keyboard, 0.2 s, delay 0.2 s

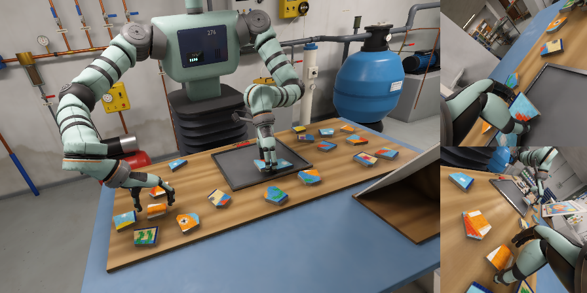R -208 387 438, 0 100 0, 96 0 28, 63, tips 13 1 105, 18 77 105, 3 77 105. L 98 385 571, 0 100 0, -16 0 99, 43, tips 13 -8 105, 18 -64 105, 3 -62 106. Base. Camera 434, -5 48 88, 99 10 0

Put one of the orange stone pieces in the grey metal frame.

R> d2 w1 L> d1 x15
